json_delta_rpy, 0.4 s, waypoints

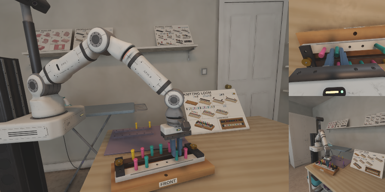R 678 -209 91, 1 0 -100, -98 -22 -1, 14. Base. Camera 550 -695 406, 2 99 -15, 100 -3 -6

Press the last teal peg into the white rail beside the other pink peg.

{"arm": {"position": {"x": 0.3, "y": -0.1, "z": -4.0}, "rotation": {"roll": 0.1, "pitch": 0.1, "yaw": 0.0}, "grip": 0.00}}
